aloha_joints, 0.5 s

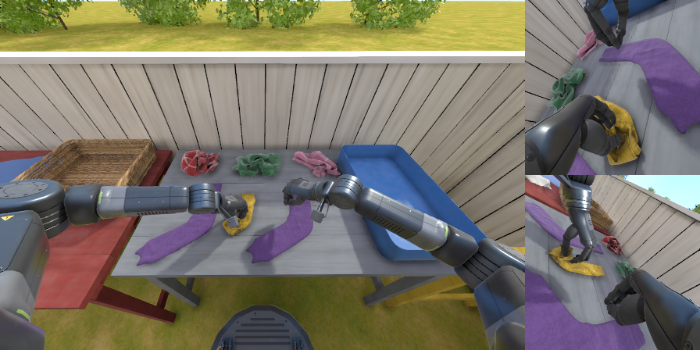R joints 48 48 -61 111 56 -43 8, 469 -94 866, 15 19 -97, 63 74 24, 0, tips 13 44 122, 22 52 126, 4 51 126, -13 51 122, -27 53 109. L joints 80 42 -106 110 49 -45 44, 434 92 807, -6 5 -100, -75 65 8, 17, tips 15 -31 124, 21 -64 125, 4 -63 126, -12 -62 122, -28 -67 110. Torso joints 294. Base. Head 0 43. Camera 95 0 1386, 70 0 -71, 0 -100 0
[1.395, 0.729, -1.843, 1.920, 0.856, -0.789, 0.771, 0.18, 0.015, -0.031, 0.124, 0.021, -0.064, 0.125, 0.004, -0.063, 0.126, -0.012, -0.062, 0.122, -0.028, -0.067, 0.110, 0.838, 0.837, -1.062, 1.943, 0.977, -0.757, 0.133, 0.00, 0.013, 0.044, 0.122, 0.022, 0.052, 0.126, 0.004, 0.051, 0.126, -0.013, 0.051, 0.122, -0.027, 0.053, 0.109, 0.294, 0.000, 0.000, 0.000, -0.001, 0.751]

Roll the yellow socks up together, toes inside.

[1.334, 0.779, -1.801, 1.964, 0.695, -0.728, 0.842, 0.25, 0.015, -0.027, 0.124, 0.021, -0.067, 0.125, 0.004, -0.067, 0.125, -0.013, -0.067, 0.121, -0.028, -0.068, 0.109, 0.838, 0.837, -1.062, 1.943, 0.977, -0.757, 0.132, 0.00, 0.014, 0.045, 0.121, 0.021, 0.051, 0.126, 0.004, 0.050, 0.125, -0.013, 0.051, 0.122, -0.027, 0.053, 0.109, 0.294, 0.000, 0.000, 0.000, -0.001, 0.751]
